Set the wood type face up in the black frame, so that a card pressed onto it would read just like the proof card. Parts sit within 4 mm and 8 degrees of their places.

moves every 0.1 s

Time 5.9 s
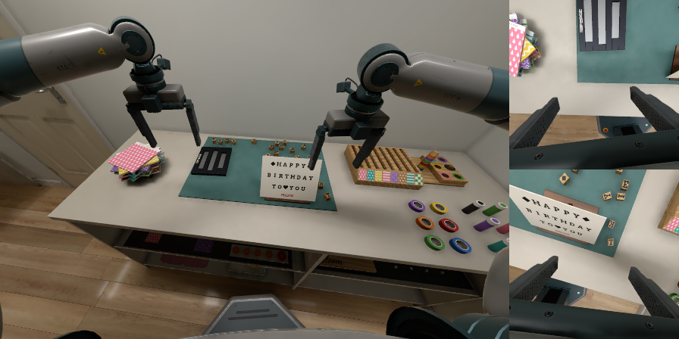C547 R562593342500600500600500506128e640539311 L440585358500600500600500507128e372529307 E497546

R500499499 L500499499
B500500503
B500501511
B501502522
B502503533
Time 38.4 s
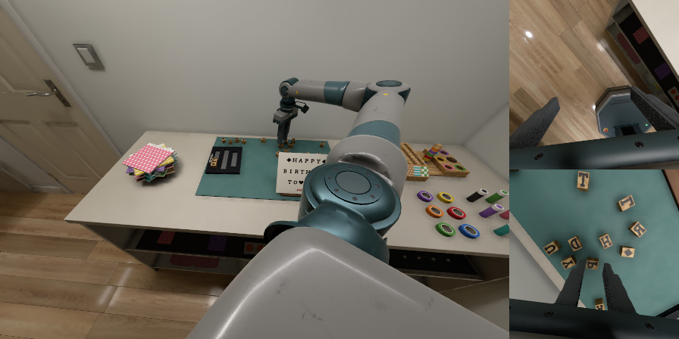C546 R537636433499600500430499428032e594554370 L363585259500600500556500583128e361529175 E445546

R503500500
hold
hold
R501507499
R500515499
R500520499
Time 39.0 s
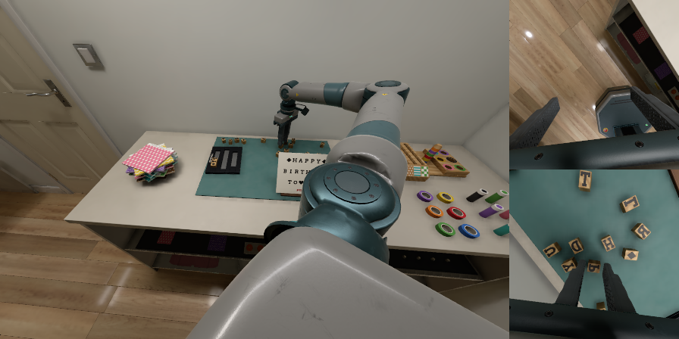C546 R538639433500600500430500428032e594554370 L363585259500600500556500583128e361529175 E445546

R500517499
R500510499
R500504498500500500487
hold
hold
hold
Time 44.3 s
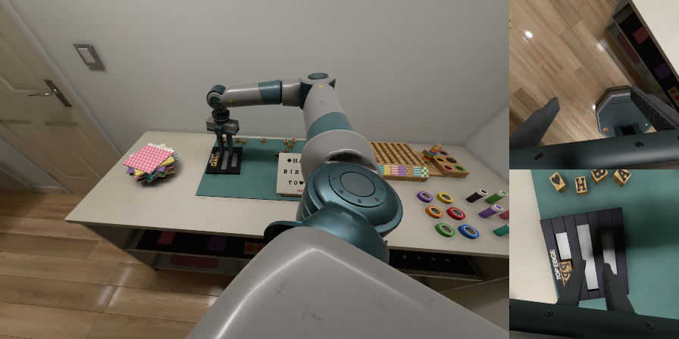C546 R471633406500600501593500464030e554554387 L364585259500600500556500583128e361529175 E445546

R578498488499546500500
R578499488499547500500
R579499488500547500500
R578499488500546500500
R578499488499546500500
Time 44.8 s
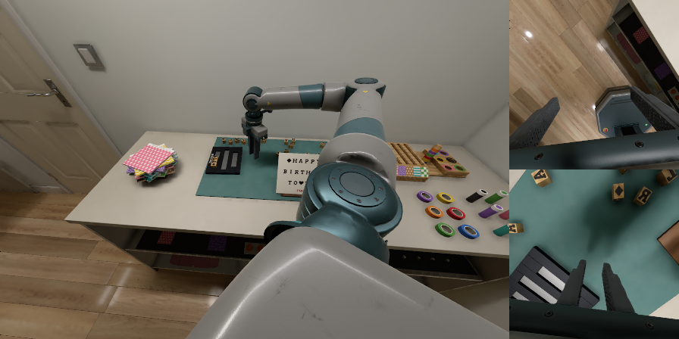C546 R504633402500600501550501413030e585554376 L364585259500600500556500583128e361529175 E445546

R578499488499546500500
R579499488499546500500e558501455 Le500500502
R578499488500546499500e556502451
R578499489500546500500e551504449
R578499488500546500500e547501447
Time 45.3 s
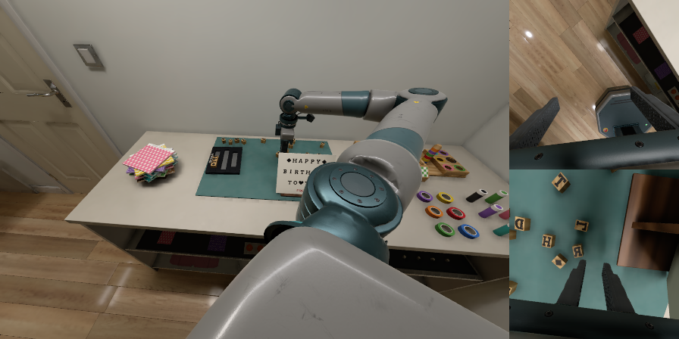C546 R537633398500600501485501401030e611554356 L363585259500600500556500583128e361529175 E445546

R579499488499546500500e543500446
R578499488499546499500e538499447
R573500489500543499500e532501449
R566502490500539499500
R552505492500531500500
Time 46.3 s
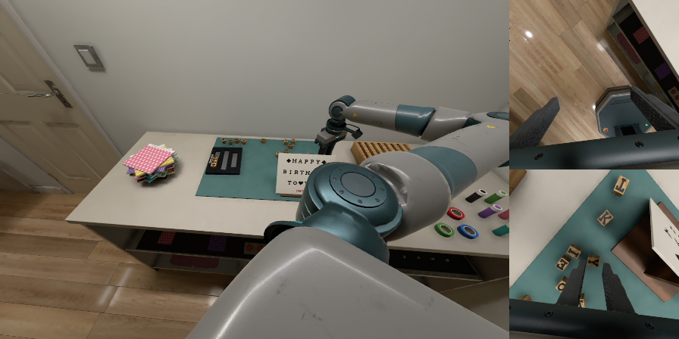C546 R578637393500600500415500447030e630555327 L363586259500600500556500583128e360530175 E445546

hold
R500507500
R500516500e498506504
R500520500e498509504
R500518500e500507501
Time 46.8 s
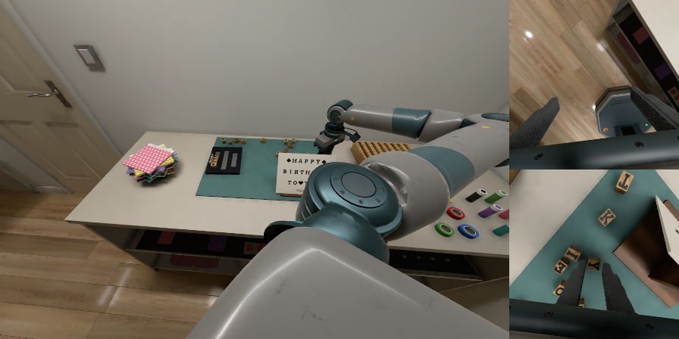C546 R578641393501600500415500447030e630556328 L363585259500600500556500583128e361529175 E445546

R500510499e499504502
R500504499501499501489e500500500
Re500499500
hold
R500499499500500500500
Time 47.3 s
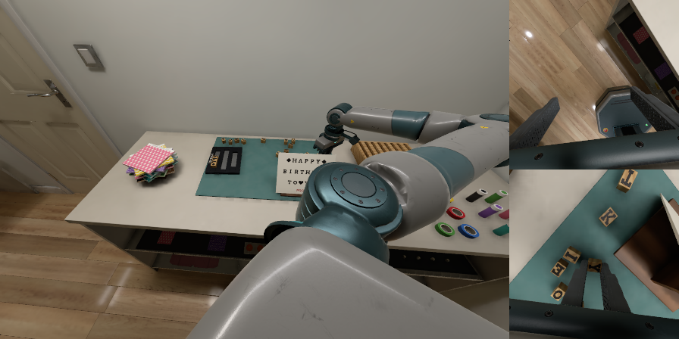C546 R578643393500600500416500446023e630556328 L363585259500600500556500583128e360529175 E445546

R500497499
R500487499500500500494
R498475498
R489468498500502500500e498495504
R477470498500504500500e495497511
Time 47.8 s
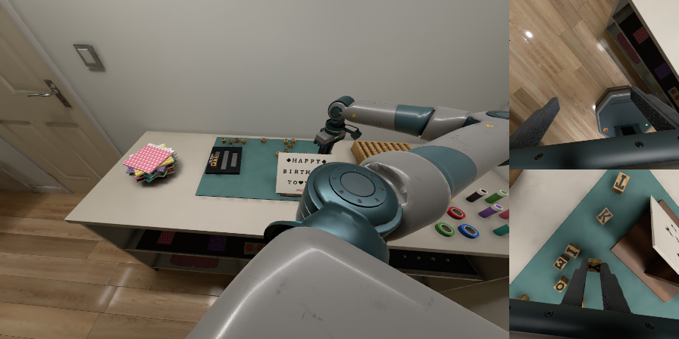C546 R576636393500600501415500448023e630554327 L363585259500600500556500583128e360529175 E445546

R458478500500506500500e486500527
R442487500500508500500e480500538
R430493500499510500500e472502548
R424497499500511500500e466501553
R421498499500511500500e459501557
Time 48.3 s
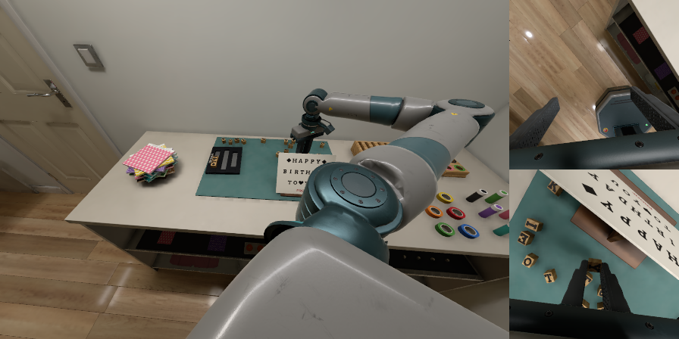C546 R550632393501600500409501459023e621555342 L363585259500600500556500583128e361529175 E445546

R421499499500511501500e455500556
R421499499500511501500e449500556
R421498499500512501500
R421498499500512501500
R421498499500512501500
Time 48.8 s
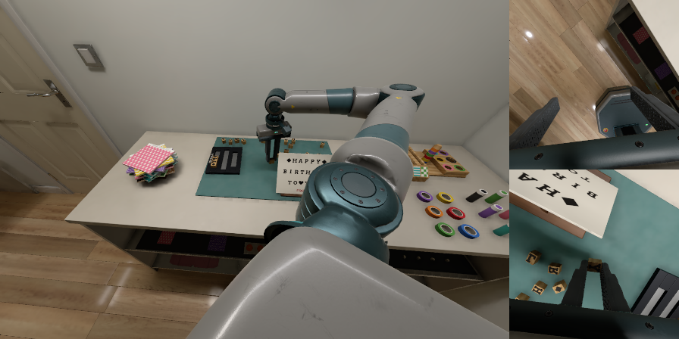C546 R517631393500600500403500475023e600554365 L363585259500600500556500583128e361529175 E445546

R421499499500511501500
R421499499501511500500
R420499499501511500500
R421499499501511501500e425498532
R426500499500511501500e429497526
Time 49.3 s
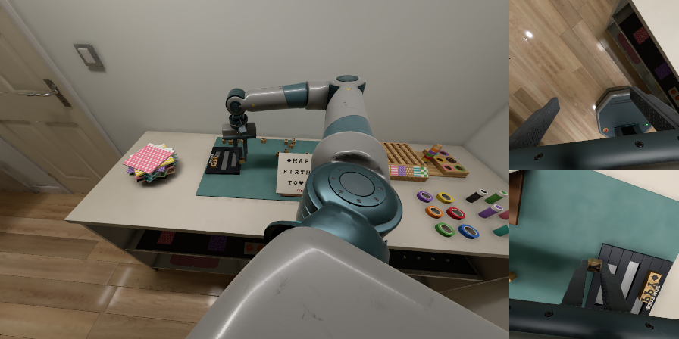C546 R484632393501600500400501491023e570554382 L363586259500600500556500583128e361529175 E445546

R433502499500510501500e434498519
R447505499501507501500e446501513
R462508499501505501500
R479507499
hold
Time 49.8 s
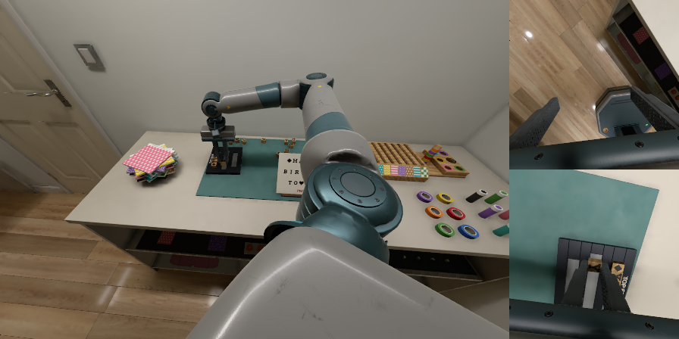C546 R465635393500600500400500500023e550554388 L364585259500600500556500583128e361529175 E445546

hold
hold
hold
hold
R500506499
R500514499
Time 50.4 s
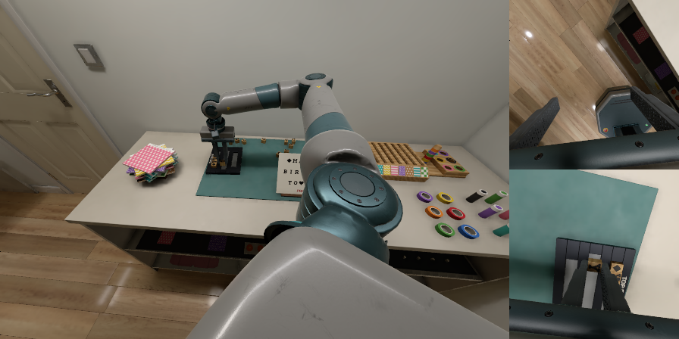C546 R465636393500600500400500501023e549555388 L364585259500600500556500583128e361529175 E445546

R500517499
R500514498
R500510497
R500508496
hold
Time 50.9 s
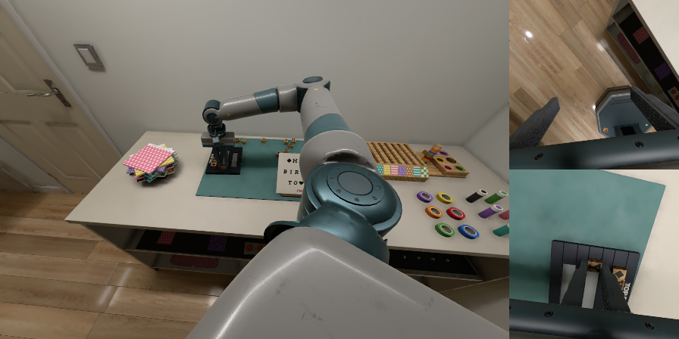C546 R465642392500600500400500501023e549557388 L364585259500600500556500583128e361529175 E445546

hold
R500500498
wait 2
R501499499500500500510
R501499499500500500509
hold
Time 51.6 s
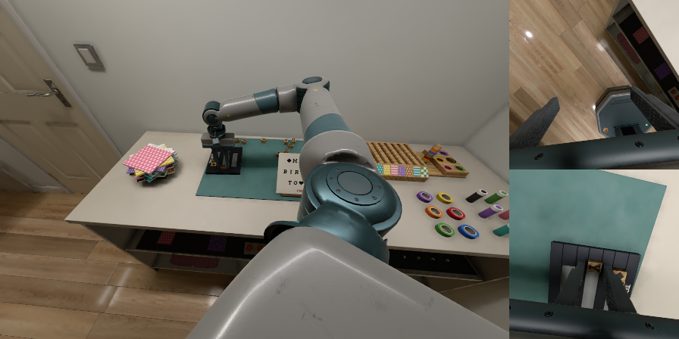C546 R465642392500600500400500500032e548557388 L364585259500600500556500583128e361529175 E445546

R500499499
R500493499
R500482499
R503475502500496500500
R509476508500488500500
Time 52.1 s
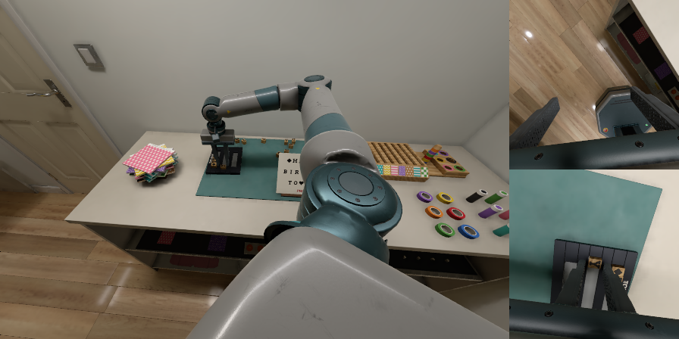C546 R465637393500600500400500498032e549556388 L364585259500600500556500583128e361529175 E445546

R517482516499475500500
R526489526499461499500
R532493533499451499500e520495497
R534496536499446499500
R535497537499444499500
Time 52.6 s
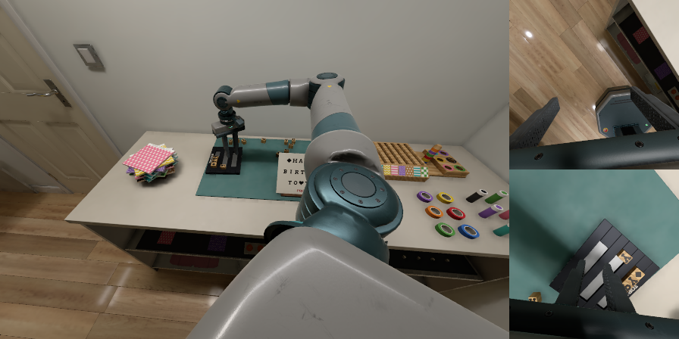C546 R476633405501600499419500441032e557554386 L364585259500600500556500583128e361529175 E445546

R536498537499444499500
R536498538500443499500
R537499538500443499500
R537499538500442498500
R537499537500442498500
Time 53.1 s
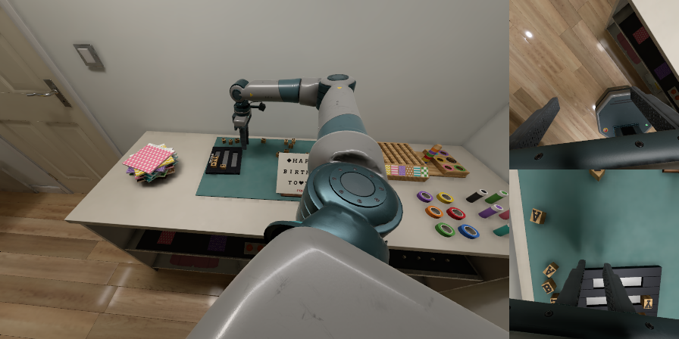C546 R491633421503600499489500401032e564554384 L364585259500600500556500583128e361529175 E445546

R536498538501442498500
R536498538501443498500e509498498
R536498538502443498500e508497498
R536499537502444498500
R535500535502445499500
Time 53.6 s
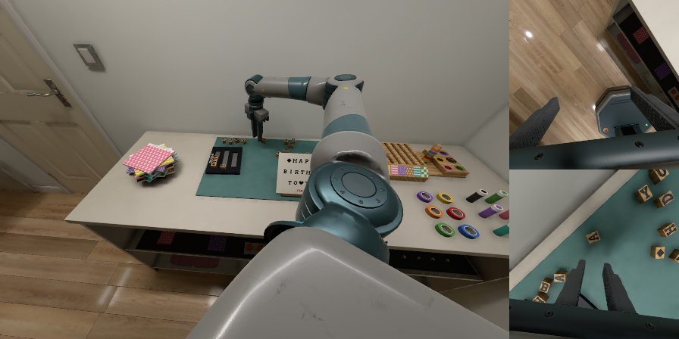C546 R506633438504600504566500425032e569554383 L363585259500600500556500583128e361529175 E445546

R531503531501452499500
R524505524501462499500
R516506516501474499500
hold
hold
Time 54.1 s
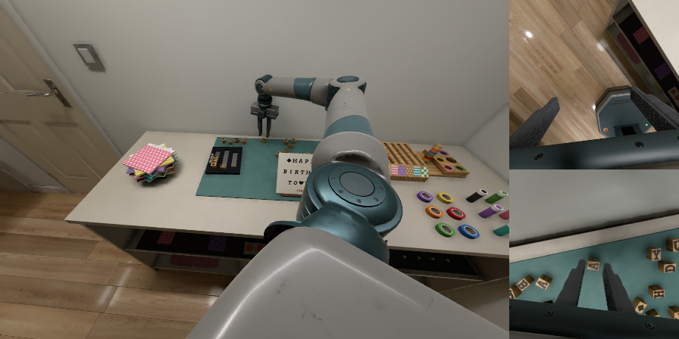C546 R514636446503600506592500461032e571555382 L363585259500600500556500583128e361529174 E445546

R501499500
hold
hold
R500507499
R499515499500501500500
R500520499500502500500
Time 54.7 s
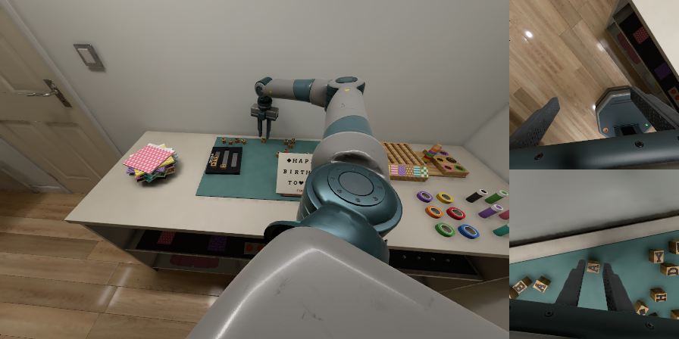C546 R514639447503600506592500461032e571555382 L363585259500600500556500583128e361529175 E445546

R500517499
R501510499
R500504499501500500487
R500500499
hold
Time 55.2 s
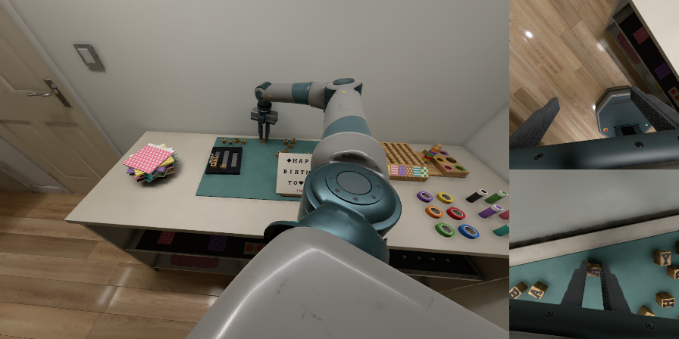C546 R514643447503600507591500460023e570556382 L363585259500600500556500583128e361529175 E445546

hold
R501497499500500500494
R501487499
R499475498
R492468491500498500500
R484469482500496500500
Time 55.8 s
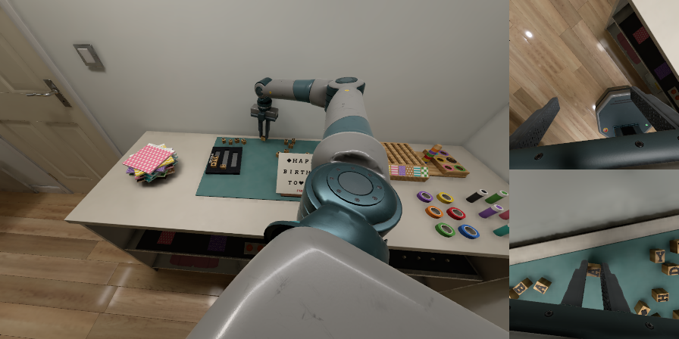C546 R514637446503600507592500460023e571555382 L363585259500600500556500583128e361529174 E445546

R471477470500493500500
R461486460500491500500
R452493452499489500500e488497505
R448497448499488500500e483497507
R447498446499487500500e478497509
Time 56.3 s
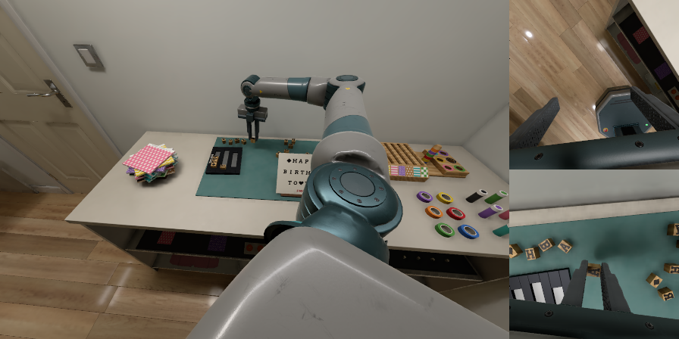C546 R498632431502600507596500472023e569554383 L363586259500600500556500583128e361529175 E445546

R447499445499487500500e474498509
R446499445499487500500
R447499446499488501500
R450501449499488501500
R455502453500489501500
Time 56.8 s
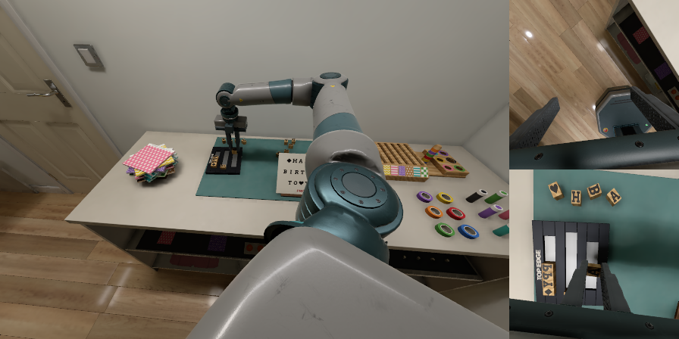C546 R477632410501600507599500489023e558553386 L364585259500600500556500583128e361529175 E445546

R464506463500491500500
R474509473500494500500
R485508484
hold
hold
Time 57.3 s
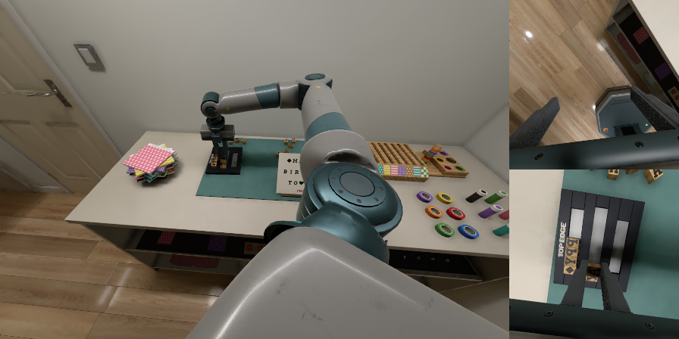C546 R465635398500600508600500499023e549555388 L364586259500600500556500583128e361529175 E445546

hold
hold
hold
R501507499e496499501
R501514499
R501516499
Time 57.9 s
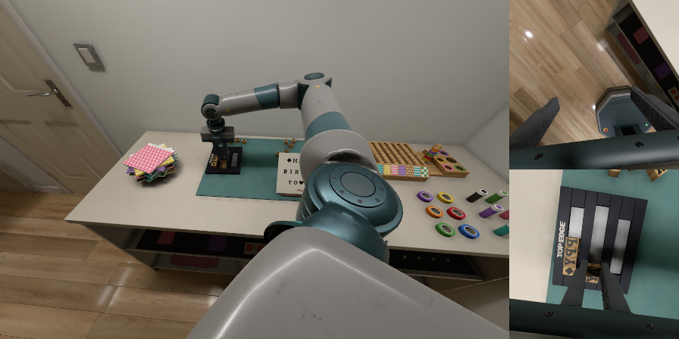C546 R465637398500600507600500499023e549554388 L364585259500600500556500583128e361529175 E445546

R501514499
R500511497
R500508496
R500505496
hold
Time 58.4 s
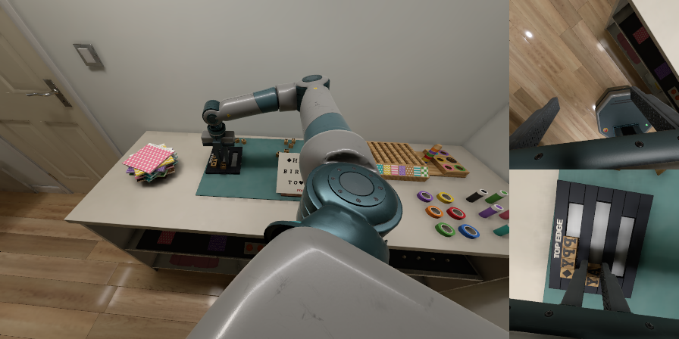C546 R465641397500600508600500499023e548556388 L364585259500600500556500583128e361529175 E445546

hold
hold
R500499499
hold
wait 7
R500499499500500500510
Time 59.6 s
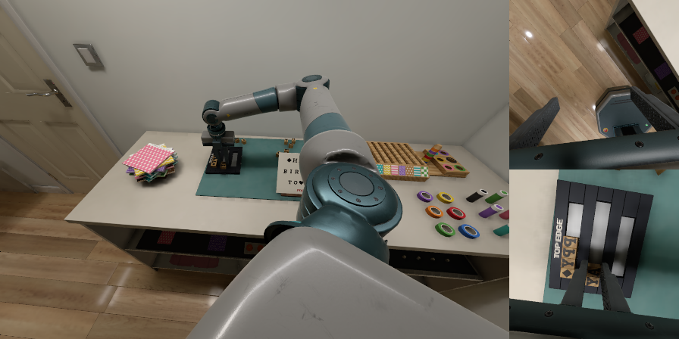C546 R465641397500600507600500499023e548556388 L364585259500600500556500583128e361529175 E445546

R500499499500500500509
hold
hold
R501495499
R501485498
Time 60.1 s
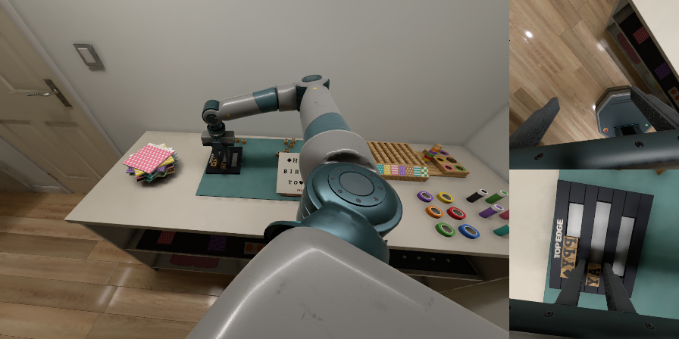C546 R465641397500600507600500499032e548556388 L364585259500600500556500583128e361529175 E445546

R504478500500500501500
R514477504
R529481511499501500500
R548487518499502500500
R562492524498503500500
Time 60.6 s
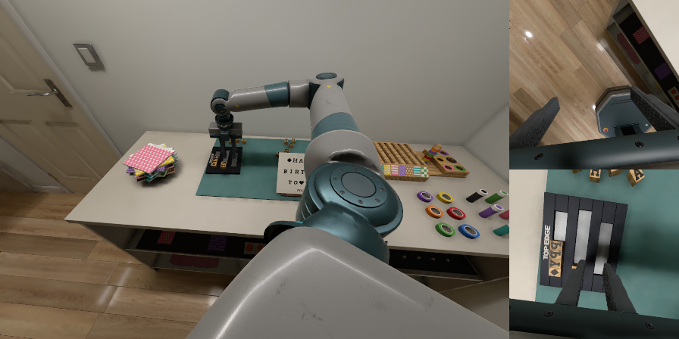C546 R475634401500600506600500498032e557554386 L364585259500600500556500583128e361529175 E445546

R572496529498504500500
R577498531498504500500
R579499531499505500500
R579499532499505500500
R579498532499504499500
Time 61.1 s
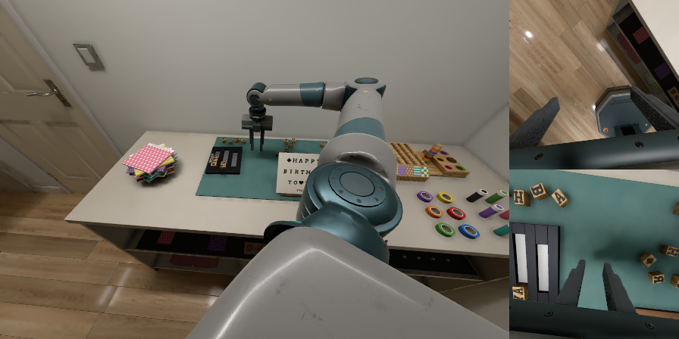C546 R507633415499600504600501491032e582554377 L363585259500600500556500583128e361529175 E445546

R578498532498504499500
R579499531498504499500
R577500530499504500500e529501480
R573500529499504500500e524503483 Le499502502
R563502525499504500500
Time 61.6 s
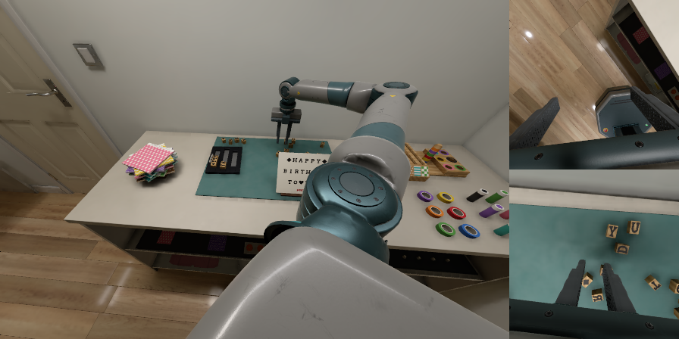C546 R539633429500600501599501486032e597554368 L363585259500600500556500583128e361529175 E445546

R549505519
R533508512500502499500
R518505506
hold
hold
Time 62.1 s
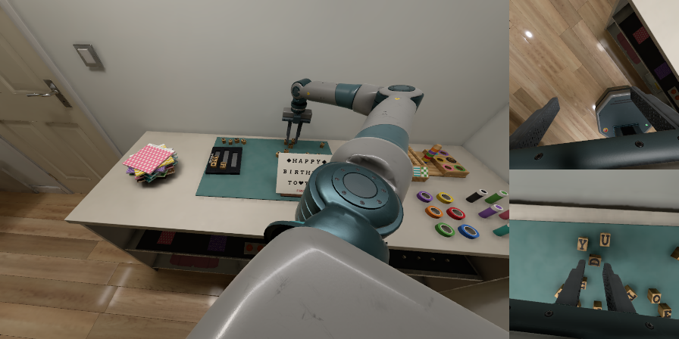C546 R550636433500600500599500483032e600555365 L363585259500600500556500583128e361530175 E445546

hold
hold
R500508499
R500516498500501500500
R500520498
R500517499
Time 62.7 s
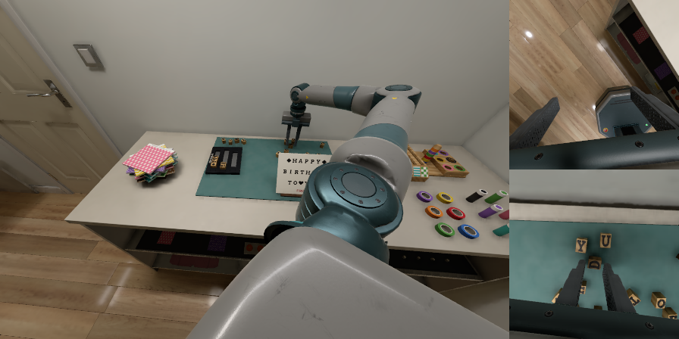C546 R550641433500600500598500483032e599555366 L363585259500600500556500583128e361530175 E445546

R500510499
R500504499500500500487
hold
hold
hold
R500497499501500500494
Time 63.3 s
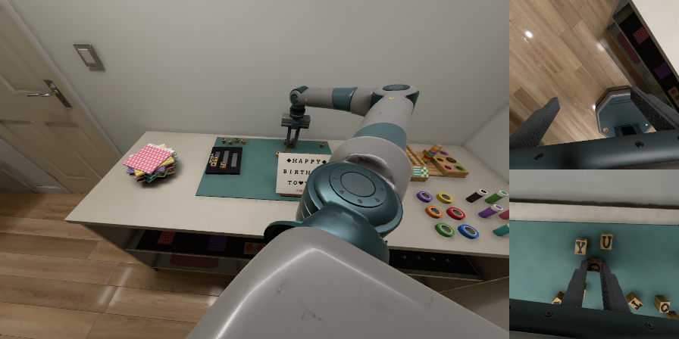C546 R550644433500600500598500483023e599555367 L363585259500600500556500583128e361530175 E445546

R500486499
R499474498500502500500
R491468495500509501500
R481470491500520500500
R466478486500534500500
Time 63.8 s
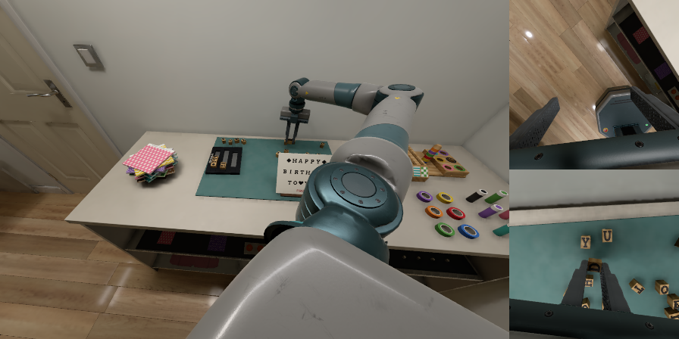C546 R546634432500600501595500469023e600555366 L363585259500600500556500583128e360530175 E445546

R454486483500545500500
R448493480500551500500
R446497479500554501500
R446498479500555501500
R445498479500556501500
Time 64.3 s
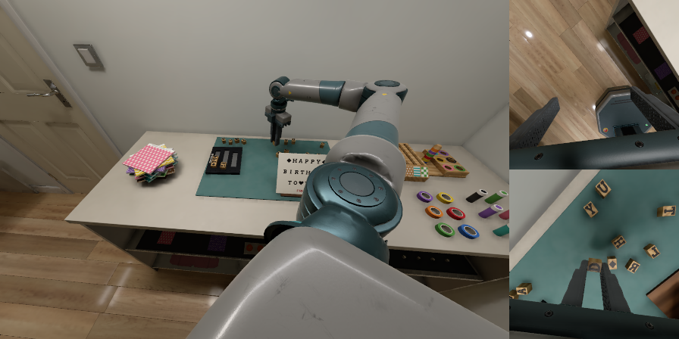C546 R524632424501600501548500413023e592554371 L363585259500600500556500583128e361530175 E445546

R444499478500556501500
R443499478500556501500
R443499478500557501500
R443498478500557501500
R444498478500557501500e460498519 Le500501503
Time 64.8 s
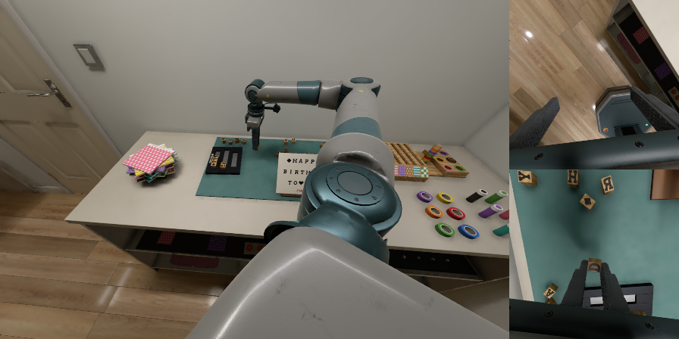C546 R501632415500600500469500405023e579554379 L363585259500600500556500583128e361530175 E445546

R444499478500557501500
R443498479500558501500
R442498478500559501500
R442500478500558500500
R445502479500556500500e449499514
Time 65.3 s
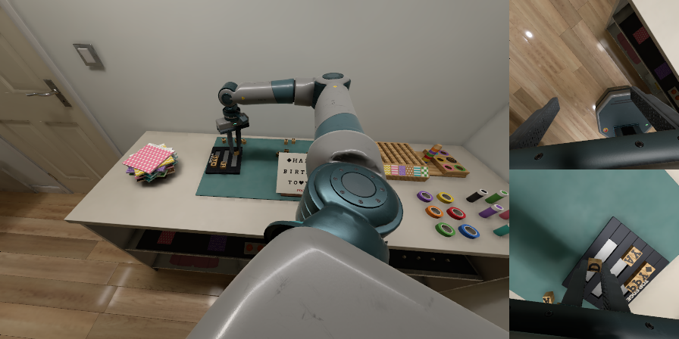C546 R476632406500600500408500460023e561554385 L364585259500600500556500583128e361529175 E445546

R454505482500547500500
R465508486500536501500
R479507491500522501500
hold
hold
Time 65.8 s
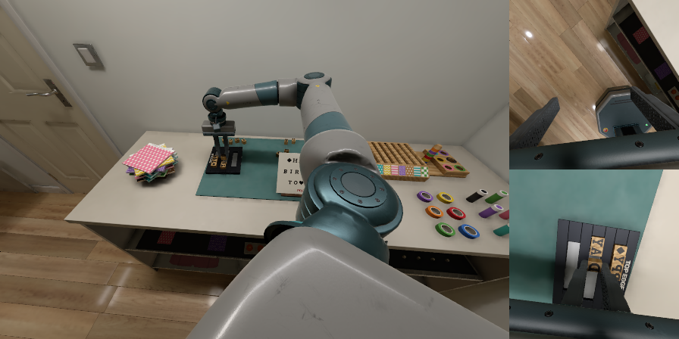C546 R465635402500600500400500501023e548554388 L364585259500600500556500583128e361529175 E445546

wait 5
R501499499
hold
hold
hold
R501507498
R501514498
R501517498
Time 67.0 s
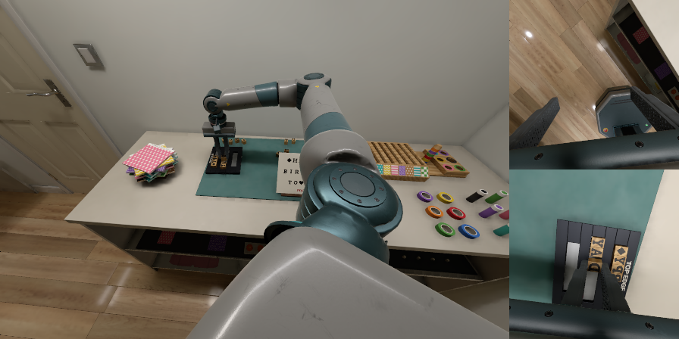C546 R465637402500600500400500501023e548555388 L364585259500600500556500583128e361529175 E445546

R501514499501500500500
R500510498
R500508496
hold
R501502497
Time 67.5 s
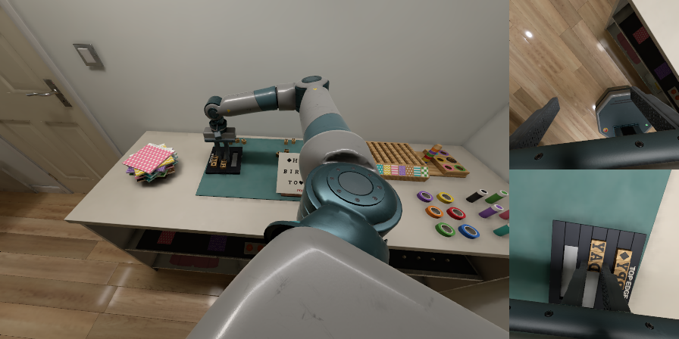C546 R465642401500600500400500501023e548557388 L364585259500600500556500583128e361529175 E445546

hold
hold
R501500498500500500510
R501500498500500500509
hold
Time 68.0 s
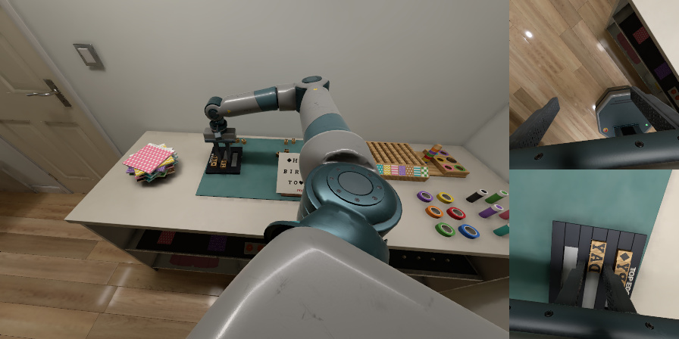C546 R465642401500600501400500501032e548557388 L364585259500600500556500583128e361530175 E445546

hold
R500492499
R500482499
R505475501
R515476503500501500500
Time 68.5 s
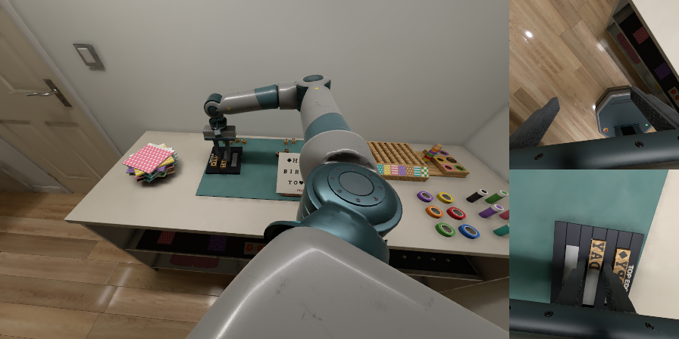C546 R465639401500600500400500501032e549555388 L364585259500600500556500583128e361529175 E445546

R530482507500502500500
R546488511500503500500
R559492515500504500500
R567496517500504500500
R571498518500504499500
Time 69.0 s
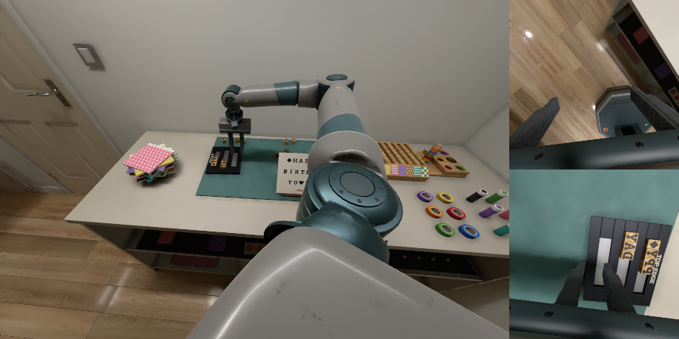C546 R481633406499600501400499504032e566554384 L364585259500600500556500583128e361529175 E445546

R572499518500504499500
R572498518500504499500
R572499518500504500500
R572499518500504500500
R572499518500504500500
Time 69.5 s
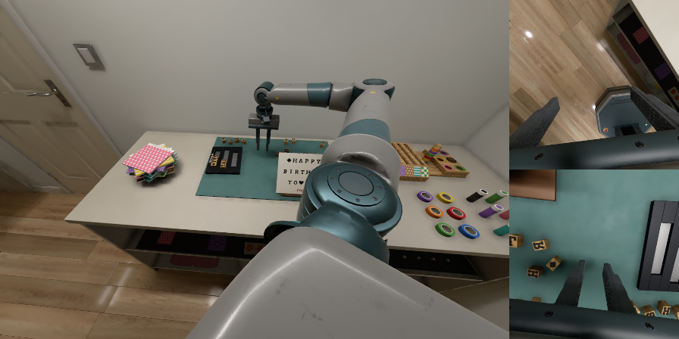C546 R514633415500600500401500511032e588554374 L363585259500600500556500583128e361530175 E445546

R569499517500504500500e536502475 Le500500502
R565500516500504499500
R555503513500504499500
R542507510
R528507506
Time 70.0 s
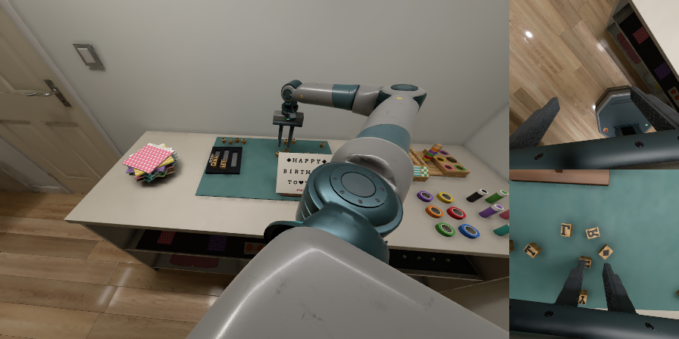C546 R539634422500600500401500516032e601554364 L363585259500600500556500583128e361529175 E445546

hold
R506501500
hold
hold
hold
R499507499
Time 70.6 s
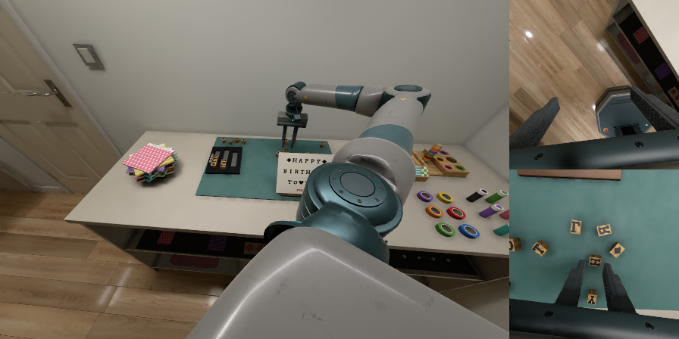C546 R543636423500600500401500516032e603554363 L363585259500600500556500583128e361529175 E445546

R499515499
R499520499
R500517499
R500510499
R501504499501500501487
